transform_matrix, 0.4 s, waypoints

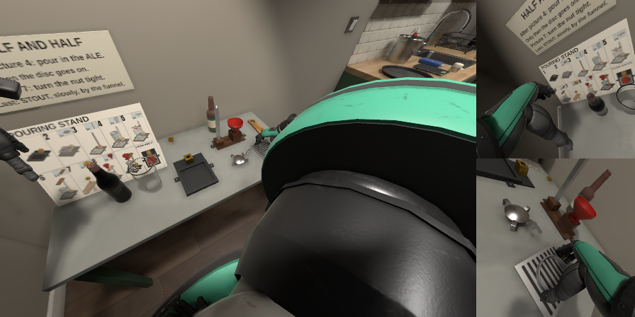R 336 -648 22, 0 0 -100, 98 17 0, 84, tips 15 -2 125, 21 103 125, 4 91 125, -12 89 122, -27 80 110. L 584 63 331, 0 0 -100, -100 0 0, 96, tips 15 12 123, 21 -106 124, 4 -106 125, -13 -107 122, -28 -104 102. Base. Head -50 47. Camera 73 -61 626, 40 -53 -75, -77 -64 4
right matrix: -0.174 0.985 0.004 0.336 0.985 0.174 0.000 -0.648 0.000 0.004 -1.000 0.022; gripper: 0.084; thumb: 0.015 -0.002 0.125; index: 0.021 0.103 0.125; middle: 0.004 0.091 0.125; ring: -0.012 0.089 0.122; little: -0.027 0.080 0.110
left matrix: 0.001 -1.000 -0.003 0.584 -1.000 -0.001 0.001 0.063 -0.001 0.003 -1.000 0.331; gripper: 0.096; thumb: 0.015 0.012 0.123; index: 0.021 -0.106 0.124; middle: 0.004 -0.106 0.125; ring: -0.013 -0.107 0.122; little: -0.028 -0.104 0.102
base: 0.000 0.000 0.000
head: -0.878 0.818

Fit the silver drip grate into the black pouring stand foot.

right matrix: -0.174 0.985 0.000 0.336 0.985 0.174 0.001 -0.649 0.001 0.000 -1.000 0.021; gripper: 0.060; thumb: 0.017 0.033 0.123; index: 0.020 0.086 0.129; middle: 0.004 0.079 0.124; ring: -0.012 0.092 0.122; little: -0.027 0.093 0.107
head: -0.876 0.817
